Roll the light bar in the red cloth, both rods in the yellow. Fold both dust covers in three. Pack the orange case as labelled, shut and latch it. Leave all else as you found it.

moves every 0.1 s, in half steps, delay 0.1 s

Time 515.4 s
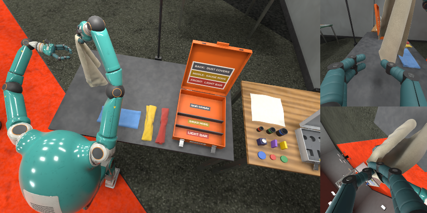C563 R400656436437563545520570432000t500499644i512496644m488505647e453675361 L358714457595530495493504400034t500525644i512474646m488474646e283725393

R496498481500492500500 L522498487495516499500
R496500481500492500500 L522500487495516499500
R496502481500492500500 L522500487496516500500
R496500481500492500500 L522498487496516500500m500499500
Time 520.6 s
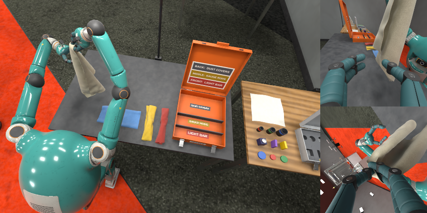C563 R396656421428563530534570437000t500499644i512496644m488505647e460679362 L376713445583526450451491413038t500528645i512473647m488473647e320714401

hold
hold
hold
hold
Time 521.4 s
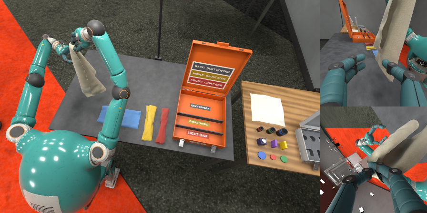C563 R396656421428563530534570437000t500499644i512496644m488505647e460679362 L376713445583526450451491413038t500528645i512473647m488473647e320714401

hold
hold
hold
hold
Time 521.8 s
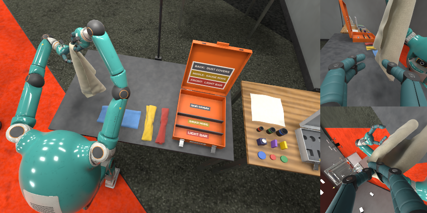C563 R396656421428563530534570437000t500499644i512496644m488505647e460679362 L376713445583526450451491413038t500528645i512473647m488473647e320714401

hold
hold
hold
hold
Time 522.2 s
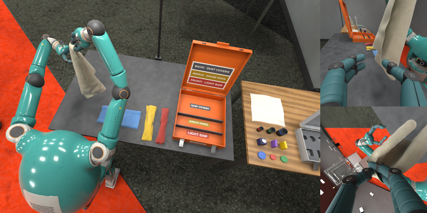C563 R396656421428563530534570437000t500499644i512496644m488505647e460679362 L376713445583526450451491413038t500528645i512473647m488473647e320714401

hold
hold
hold
hold
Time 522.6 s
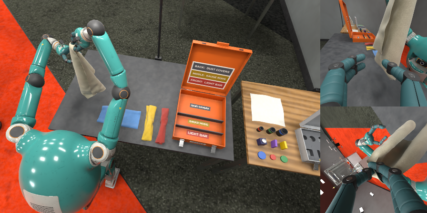C563 R396656421428563530534570437000t500499644i512496644m488505647e460679362 L376713445583526450451491413038t500528645i512473647m488473647e320714401

hold
hold
hold
hold
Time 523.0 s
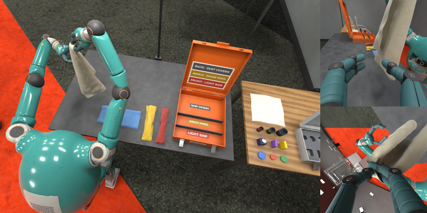C563 R396656421428563530534570437000t500499644i512496644m488505647e460679362 L376713445583526450451491413038t500528645i512473647m488473647e320714401

hold
hold
hold
hold
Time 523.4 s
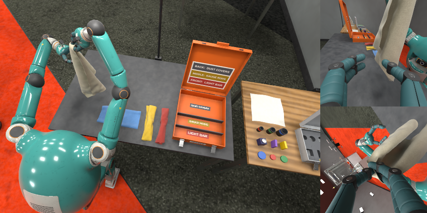C563 R396656421428563530534570437000t500499644i512496644m488505647e460679362 L376713445583526450451491413038t500528645i512473647m488473647e320714401

hold
hold
hold
hold
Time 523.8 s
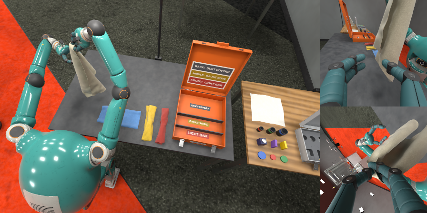C563 R396656421428563530534570437000t500499644i512496644m488505647e460679362 L376713445583526450451491413038t500528645i512473647m488473647e320714401

hold
hold
hold
hold
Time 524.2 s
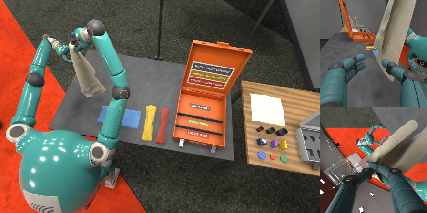C563 R396656421428563530534570437000t500499644i512496644m488505647e460679362 L376713445583526450451491413038t500528645i512473647m488473647e320714401

hold
hold
hold
hold
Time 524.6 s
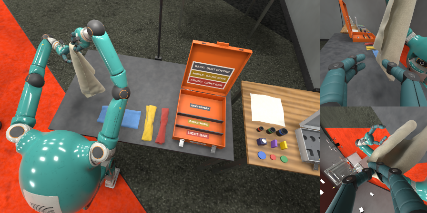C563 R396656421428563530534570437000t500499644i512496644m488505647e460679362 L376713445583526450451491413038t500528645i512473647m488473647e320714401

hold
hold
hold
hold
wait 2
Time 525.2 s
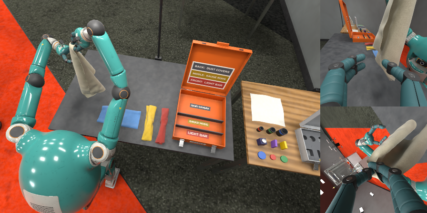C563 R396656421428563530534570437000t500499644i512496644m488505647e460679362 L376713445583526450451491413038t500528645i512473647m488473647e320714401

L506502494t500498500i500502500m500502500
L511502487500498500500t500493498i500506498m500506498
L512500481t500497500i500504500m500504500
L511498479500498500500t500494499i500506499m500506499
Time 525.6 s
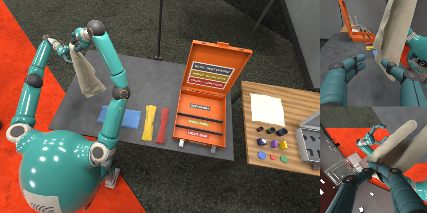C563 R397656421428563530534570437000t500499644i512496644m488505647e460679362 L377714444583526451451491413034t500525645i512475646m488475646e315718401

L514500480t500485495i500512497m500512497
L512500481500498500500t500497500i500502500m500502500
L513500483502498499500t500504502i500497501m500497501
L511502484502498499500
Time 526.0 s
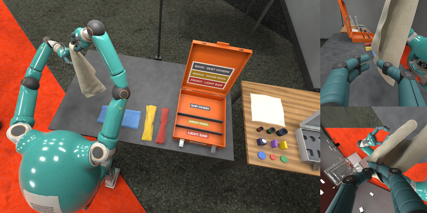C563 R396656421428563530534570437000t500499644i512496644m488505647e460679362 L380714439584527452453491412013t500514642i512484645m488484645e307723401

L511502484500498500500
L512500486500496500500
L513498487t500501500
L515500486500498500500
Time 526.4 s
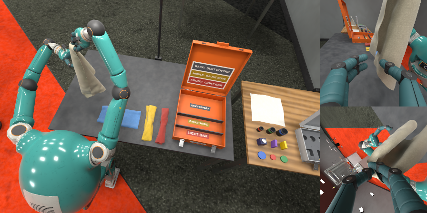C563 R396656421428563530534570437000t500499644i512496644m488505647e460679362 L382714436585527454454491411027t500522645i512478646m488478646e302726400

L517502490500498500500
L518502491
L520500495
L522500494
